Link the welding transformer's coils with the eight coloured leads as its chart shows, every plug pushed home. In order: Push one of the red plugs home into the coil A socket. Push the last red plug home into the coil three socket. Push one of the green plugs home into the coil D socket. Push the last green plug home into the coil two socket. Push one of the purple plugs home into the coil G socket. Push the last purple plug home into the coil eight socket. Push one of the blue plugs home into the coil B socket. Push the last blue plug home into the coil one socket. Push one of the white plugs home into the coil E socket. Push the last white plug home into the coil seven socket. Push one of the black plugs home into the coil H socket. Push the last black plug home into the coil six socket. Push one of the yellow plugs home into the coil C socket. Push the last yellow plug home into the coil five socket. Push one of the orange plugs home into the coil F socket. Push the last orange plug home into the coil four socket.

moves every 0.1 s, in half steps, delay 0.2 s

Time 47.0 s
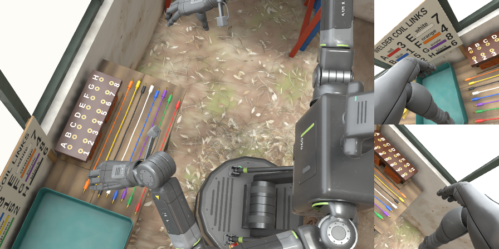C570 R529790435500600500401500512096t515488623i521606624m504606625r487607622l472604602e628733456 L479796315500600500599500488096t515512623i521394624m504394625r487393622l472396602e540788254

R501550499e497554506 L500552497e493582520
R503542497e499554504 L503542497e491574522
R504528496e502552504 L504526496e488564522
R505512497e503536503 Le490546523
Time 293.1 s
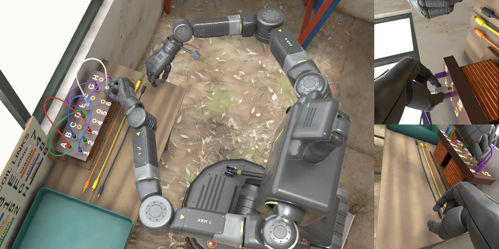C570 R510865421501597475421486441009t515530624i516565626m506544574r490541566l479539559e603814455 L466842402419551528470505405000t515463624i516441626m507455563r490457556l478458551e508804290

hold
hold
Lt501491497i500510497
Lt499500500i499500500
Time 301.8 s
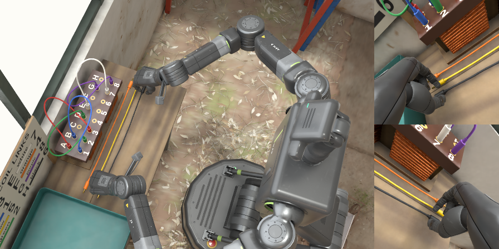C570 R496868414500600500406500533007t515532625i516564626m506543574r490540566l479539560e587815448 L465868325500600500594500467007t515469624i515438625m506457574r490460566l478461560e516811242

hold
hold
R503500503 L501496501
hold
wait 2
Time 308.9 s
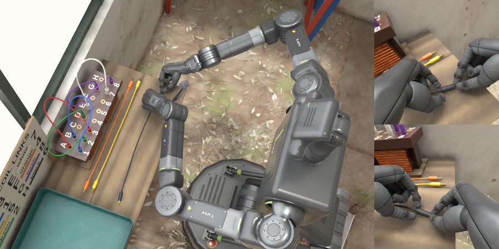C570 R515877420468574441412500548000t515542624i518552625m506544567r490541560l479540555e623817457 L509876409518593532588500452005t515467625i516439625m506456575r490460566l479461559e521828302

Rt500506498 Lt500494500i500505500
Lt500494500
Lt500494500i500505500
Ri501493497m500499501r500500501 Lt500498499i500503499
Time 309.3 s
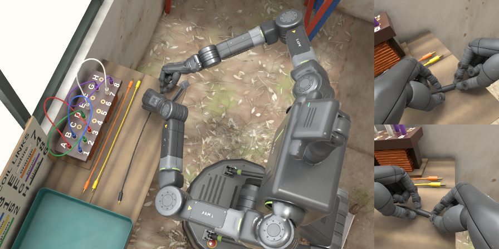C570 R515877420468574441412500548000t515542624i517552626m506545566r490542559l478540554e623817457 L509876409518593532588500452000t515463625i516442626m506456575r490460566l479461559e521828302

Lt500494498i501507498m500500498r500499499l500500499
Lt501495498i501506498m500500497r500500497l501500497
Lt501494498i501506498m500500497
Rt501507498 Lm500500497r500500497l501500497
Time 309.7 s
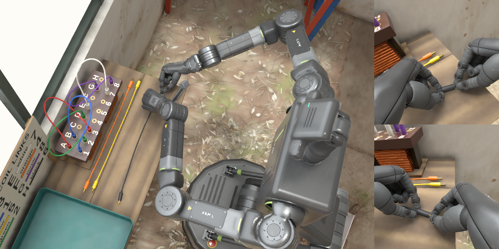C570 R515877420468574441412500548000t515542624i517551625m506544567r490542560l478540554e623817457 L509876409518593532588500452000t515462625i516443626m506456573r490460564l479461558e521828302

Ri501493498 Lm500500497r500499497l500499498
Lm500500497
hold
hold
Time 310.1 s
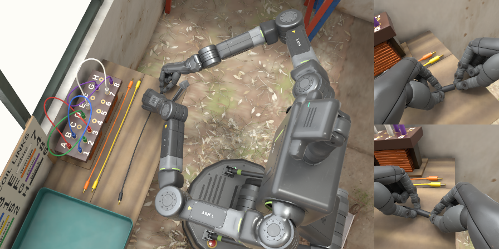C570 R515877420468574441412500548000t515542624i517551625m506544567r490542560l478540554e623817457 L509876409518593532588500452000t515462624i516443625m506456569r490459561l479460555e521828302

R504484504t501505499i501495498m500500502r500499501l501500502
R511466512t500501500i500499500m500500504r500500502l500500502 L501494499
R514450523t500496500i499504500m500500505r500500503 L507480495499504504500m500500498r500499499l500500499e492486500
R519448530t501491500i499509500m500500504r500500503l500500502 L512462495496510513500e484476499
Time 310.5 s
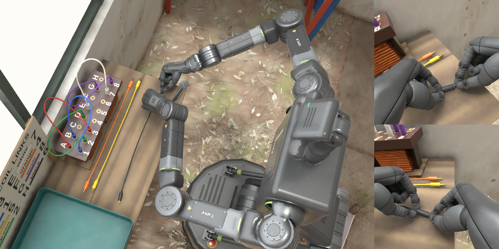C570 R516875421468574441412500548000t515542624i517552626m506543569r490541561l479540555e624814457 L509876409518593532588500452000t515462624i516444625m506456569r490459561l479460555e521828302

R517452529t501490500i499510499m500500503 L514444494493516520500e480464501
R515464522i499509499r500500502l500500502 L514436494490522523500e481458507
R505474512504492501500m500500501r500500502l500500502 L508432497489524528500e481450507
R493486505509482502500 L501434499487526529500
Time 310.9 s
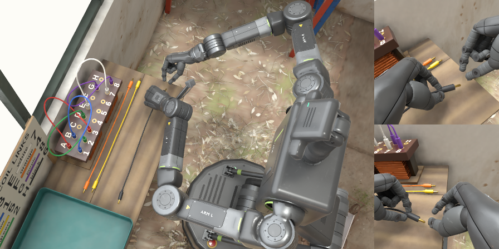C570 R519866428468574441412500548006t515532624i516562625m506544574r490541564l478540558e628806460 L511865409509596526581509442000t515462624i516444625m506456567r490458560l479460554e518821302

R483488504514474505500r500499501 L497434500487526529500
R479490503517468505500r500499501l501499501 L497434500487528529500
R480488501519466506500 L499436499487528529500
R479486500519464506500 L499434499489528530500
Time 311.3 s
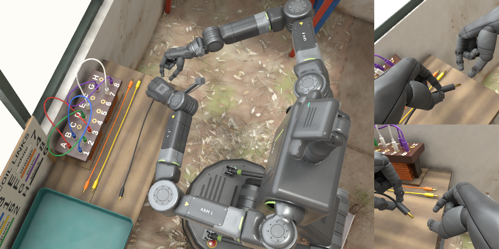C570 R516864429475578443406495534007t515531624i515562625m506544574r490540566l478540559e625805460 L510854409495598518568517429000t515462624i516444625m506456567r490458560l479460554e514811303

R480486501519464506500 L499434499489526530500e488440505
R480486501517464508500 L499436499489526530500
R480486501517464508500 L496438499487526529500
R480486501519464506500 L493440499487528529500
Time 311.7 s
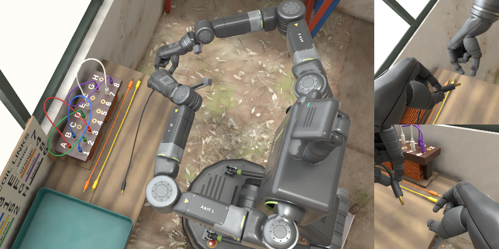C570 R513862430485584448401488509007t515531624i515562625m506544574r490540566l479539559e619808459 L509842408477597513550523416000t515462624i516444625m506456567r490458560l479460554e512800304

R479484500519464506500 L489446498487528529500
R479484500519464506500 L484452497489526530500
R479486500519464506500 L479458497489526530500
R480488501519466506500 L473464497489526528500
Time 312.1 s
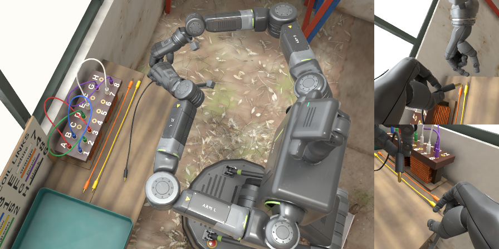C570 R508860431494590457403484480007t515531624i515563625m506544574r490540566l479539559e612811458 L506830409458590511526523406000t515462624i516444625m506456567r490458560l479460554e511791304

R479486503519466506500 L466470496487526529500e497460489
R480486501517466505500 L461474495489526530500
R482486500516466506500 L456482495489528530500
R484488499516470506500e456492490 L450488496489528530500
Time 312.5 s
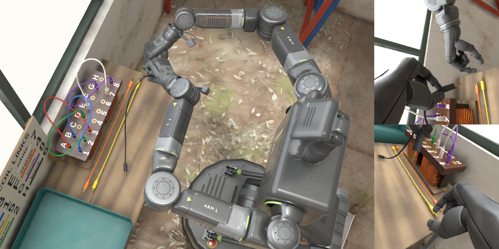C570 R504858432500594467412484456007t515531624i515563625m506544574r490540566l479539559e602812455 L498825408443581512504518402000t515462624i516444625m506456567r490458560l479460554e510784302

R486490501514476505500e464490492 L446492494489526530500
R490492499510482504500 L446494494489526530500t500493498i501507498
R496496499 L446494494489526528500t500494498i501505498
R500496497501496501500 L449496497490524526500
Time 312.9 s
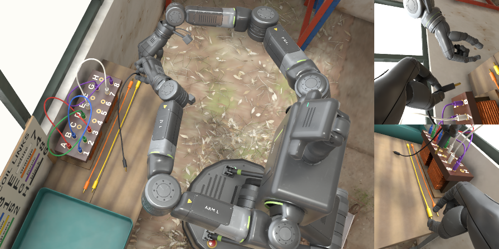C570 R502857432501597474419486443007t515531624i515563625m506544574r490540566l479539559e596810454 L488823408432571517486510401000t515462624i516444625m506456567r490458560l479460554e509780299

L459496495491520522500
L470496495494514516500
L483496495498508509500
hold
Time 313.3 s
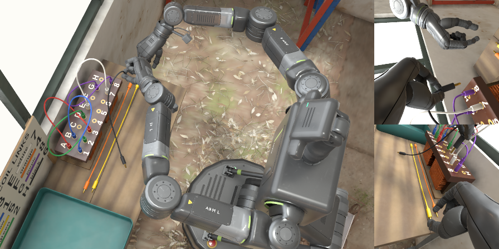C570 R502857432501597475421486441007t515531624i515563625m506544574r490540566l479539559e595810453 L479823408424561523472501404000t515462624i516443625m506456567r490458560l479460554e509778297

hold
hold
hold
hold
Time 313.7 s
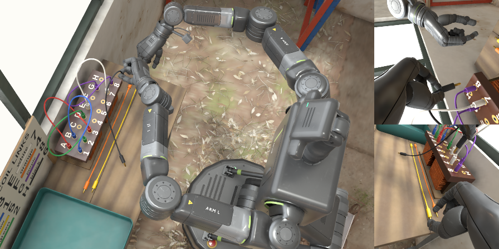C570 R502857432501597475421486441007t515531624i515563625m506544574r490540566l479539559e595810453 L478823408424560524470500405000t515462624i516443625m506456567r490458560l479460554e509778297

L504498498
hold
hold
L503498497
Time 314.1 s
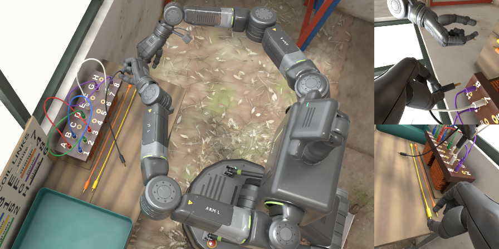C570 R502857432501597475420486441007t515531624i515563625m506544574r490540566l479539559e595810453 L479823408424560524470500405000t515462624i516443625m506456567r490458560l479460554e509778297

hold
L501498496
L500510503
L499534513e504522525
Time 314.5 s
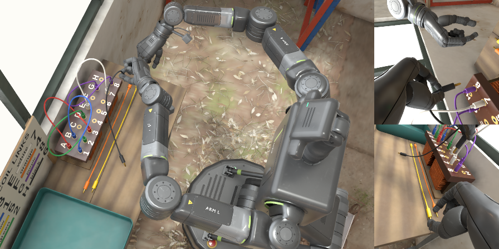C570 R502857432501597475420486441007t515531624i515563625m506544574r490540566l479539559e595810453 L479823408424560524470500405000t515462624i516443625m506456567r490458560l479460554e509778297

L488544522e508526536
L470532524499500501500
L453512522
L449504518i501506498
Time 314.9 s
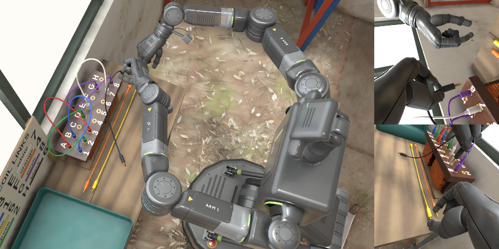C570 R502857432501597475420486441007t515531624i515563625m506544574r490540566l479539559e595811453 L476830412424560523471500404000t515461624i516443625m506456567r490458560l479460554e510781302

L444498517i501506499
L444496517e517510534
L455500514e513528530
L473516503e505542515
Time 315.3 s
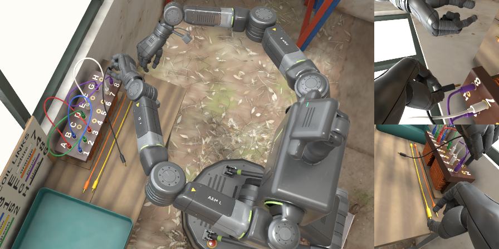C570 R502857432501597475420486441007t515531624i515563625m506544574r490540566l479539559e595810453 L464830417424560523470499404000t515461624i516443626m506456567r490458560l479460554e513782309

L484522491e500538500
L490518481
L495506479
hold
